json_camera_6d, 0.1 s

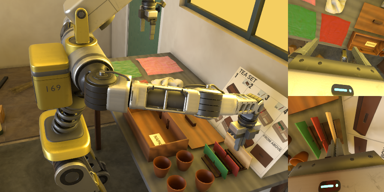R 377 204 1079, -6 85 53, 93 -14 33, 3. L 13 -312 1336, -7 84 54, 37 52 -77, 110. Base. Camera 803, 7 -84 -53
{"right": {"position": [0.377, 0.204, 1.079], "rotation": [-0.357, -0.514, 0.780, 0.932, -0.142, 0.333], "gripper": 0.003}, "left": {"position": [0.013, -0.312, 1.336], "rotation": [0.927, -0.147, 0.345, 0.369, 0.519, -0.771], "gripper": 0.110}, "base": [0.000, 0.000, 0.000]}

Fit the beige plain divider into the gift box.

{"right": {"position": [0.376, 0.185, 1.068], "rotation": [-0.355, -0.515, 0.780, 0.933, -0.140, 0.332], "gripper": 0.003}, "left": {"position": [0.013, -0.312, 1.336], "rotation": [0.927, -0.147, 0.345, 0.369, 0.519, -0.771], "gripper": 0.110}, "base": [0.000, 0.000, 0.000]}
